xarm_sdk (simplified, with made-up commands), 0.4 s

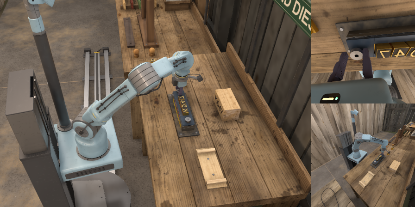R 526 76 70, -1 0 -100, -1 -100 0, 36. Base. Camera 82 -1012 1084, 21 70 -68, 96 -28 0
arm.set_servo_cartesian([526.4, 75.9, 69.9, -179.9, 0.4, -0.5])
arm.set_gripper_position(428)
base.move(0.0, 0.0, 0.0)

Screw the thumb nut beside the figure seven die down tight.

arm.set_servo_cartesian([527.8, 76.8, 69.7, -179.9, 0.4, 0.6])
arm.set_gripper_position(17)
